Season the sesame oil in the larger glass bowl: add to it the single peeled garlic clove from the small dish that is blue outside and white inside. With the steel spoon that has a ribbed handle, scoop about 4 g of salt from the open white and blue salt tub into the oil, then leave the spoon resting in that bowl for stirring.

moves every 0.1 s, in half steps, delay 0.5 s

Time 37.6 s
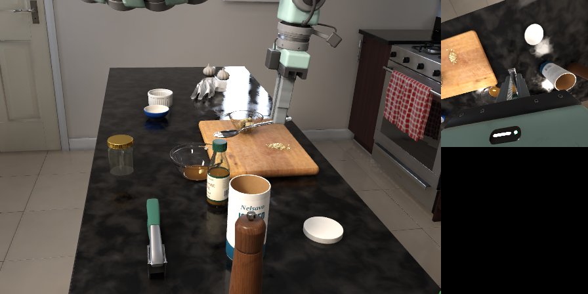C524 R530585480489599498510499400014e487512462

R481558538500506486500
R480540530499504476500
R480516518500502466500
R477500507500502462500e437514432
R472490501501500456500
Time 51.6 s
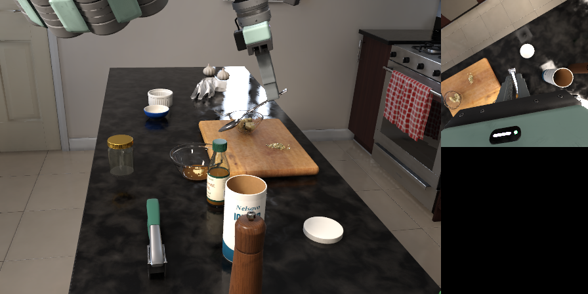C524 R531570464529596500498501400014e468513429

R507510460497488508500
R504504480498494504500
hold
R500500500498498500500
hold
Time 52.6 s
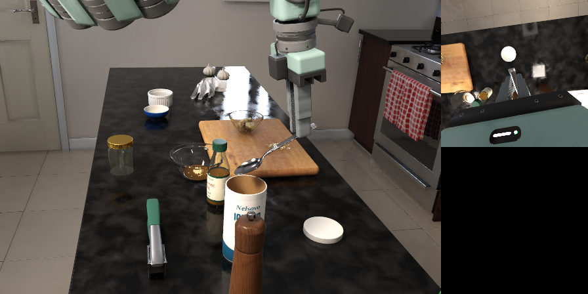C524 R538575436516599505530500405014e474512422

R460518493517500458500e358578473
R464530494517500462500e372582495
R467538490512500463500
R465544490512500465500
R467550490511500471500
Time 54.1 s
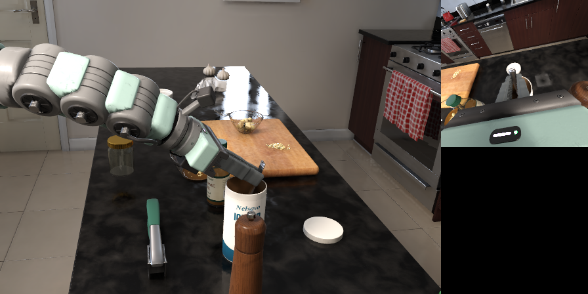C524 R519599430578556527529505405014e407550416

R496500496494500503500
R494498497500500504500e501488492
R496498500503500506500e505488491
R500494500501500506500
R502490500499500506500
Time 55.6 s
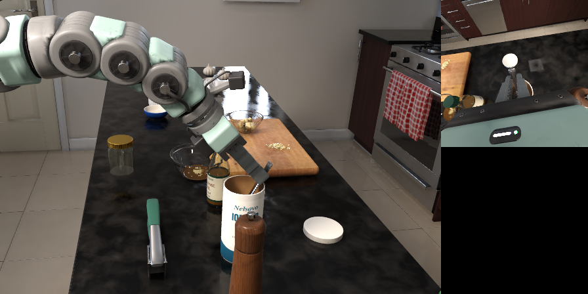C524 R523594431557580518530500405014e430535410

R528504515485500543500
R525500513488500537500
R523488513488500531500
R517480510491500523500
R511480509494498517500
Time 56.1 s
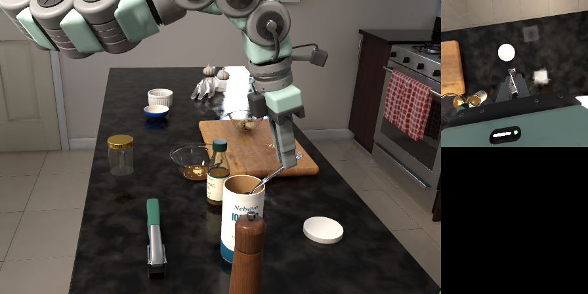C524 R535589433516599505530500405014e473521424

R503486506495498511500e539466547
Re517480526
R498500502
hold
hold
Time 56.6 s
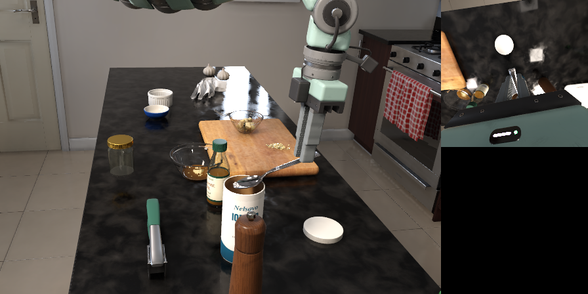C524 R541587436488599497529501404014e497509448

hold
hold
hold
R505498509500502498500e499496508
R510494519500506496500e499484522
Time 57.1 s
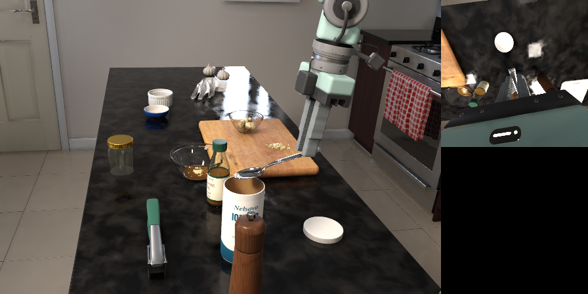C524 R542586437486599495529500404014e499506451

R517488540501514492500e497474540
R522484557501520488500e492472549
R520480573501526488500e485482547
R517480580501528488500e481488546
R505484577501526492500e480486552
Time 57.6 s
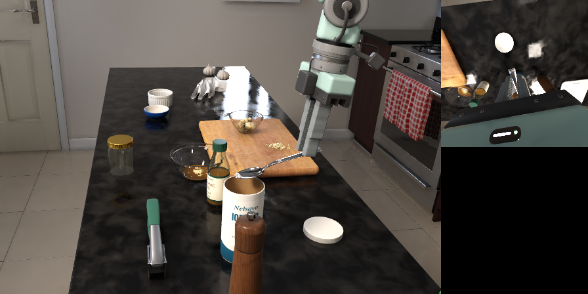C524 R542585438487599496528500404014e499505453

R496486570503522494500e481488544
R490488565504520498500e479510508
R480492570506522501500e475530475
R465504576506524503500e474540463
R451518577505524505500e478542465
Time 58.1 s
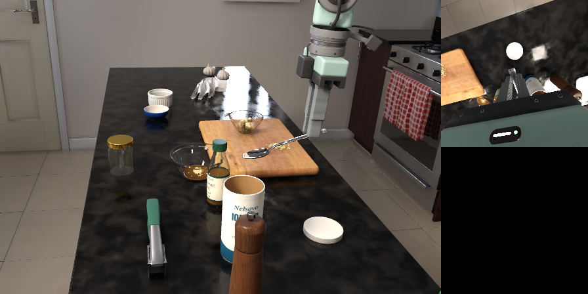C524 R547581455496600499508499400014e496500466

R446530568505522507500e484548468
R443546558507520511500e484552478
R444558548505518511500
R449566540503516510500
R454572535501514510500
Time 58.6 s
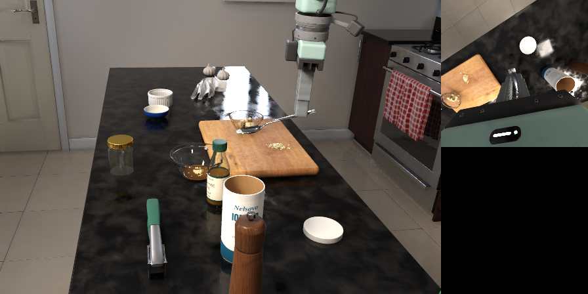C524 R540580475497600502485501401014e489506463

R459568527499512510500
R463558524499510508500
R476540517500506504500
R487524511500504502500
R495510505
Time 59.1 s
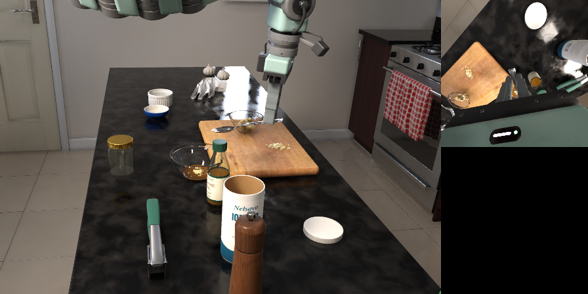C524 R528593487490599505471502404014e485519462

hold
hold
hold
hold
R498496500499500494500
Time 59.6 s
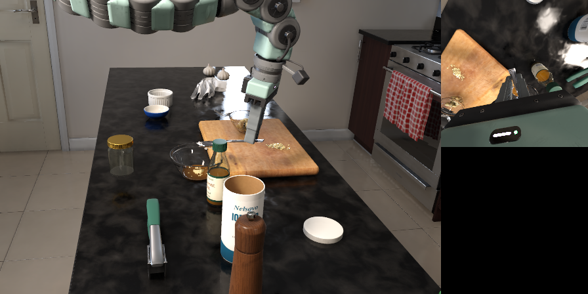C524 R521605492485599505464499407014e482525465

R494492501496500485500
R486490502491500475500e458496461
R479484506486500466500
R473484509485500460500
R469486510485500458500e439508475
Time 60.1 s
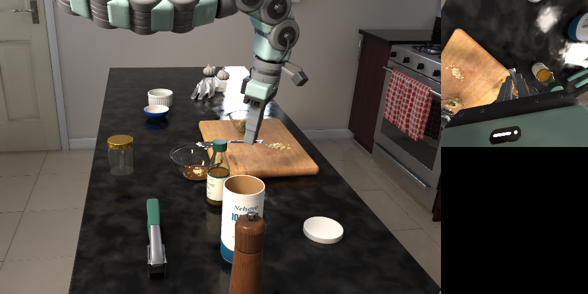C524 R521604492487599505464500407014e482525464

R464488512483500456500e432526492
R462486516483500454500e428542510
R464488516485500458500e431546518
R474490513490500467500e447538520
R485502506
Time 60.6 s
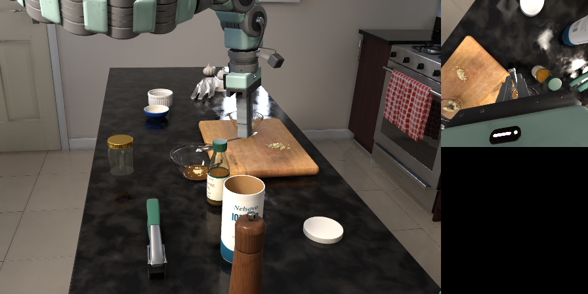C524 R515601493519598492464499407014e468524455

R500516500502502504500
R508534497508500521500
R513548495510500531500
R511550495512500534500e535502494
R510544499513500530500e535498494
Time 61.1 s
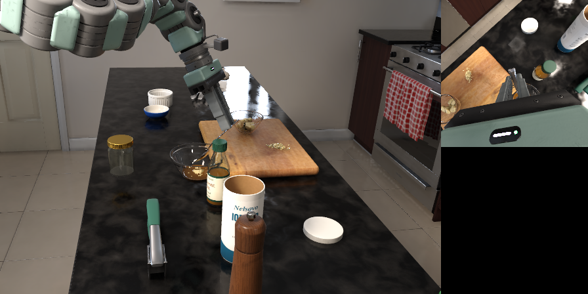C524 R507598496548586482464501407014e453534458

R506538497511500523500e527502497
R504530498510500519500
R502520500507500513500
R500512502503498506500
R498508500
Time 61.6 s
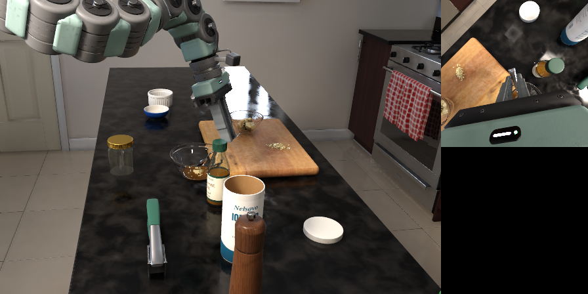C524 R509609496528595489464499407014e461535457

R498504498500500502500
hold
hold
hold
hold
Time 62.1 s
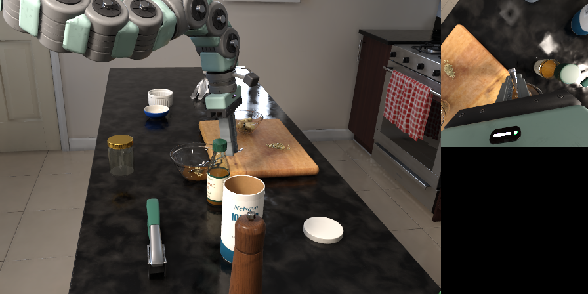C524 R510615495515599494464500407014e463536458

hold
hold
R500500500500500500522
hold
hold
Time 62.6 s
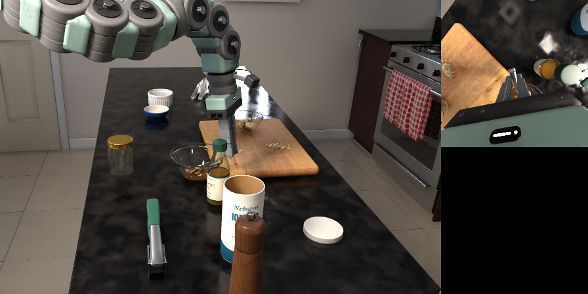C524 R510615495515599494464500407014e464536458

hold
hold
hold
hold
hold
